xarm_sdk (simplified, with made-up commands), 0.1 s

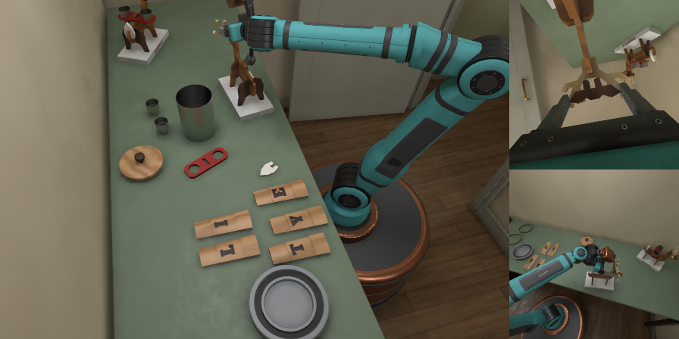R 370 -403 239, 11 -90 -42, 99 12 -1, 91. Camera 628 664 894, -18 -60 -78, -96 29 0
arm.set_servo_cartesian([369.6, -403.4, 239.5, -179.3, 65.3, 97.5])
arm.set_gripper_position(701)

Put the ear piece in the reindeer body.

arm.set_servo_cartesian([369.5, -404.2, 236.6, -179.2, 65.3, 97.1])
arm.set_gripper_position(627)
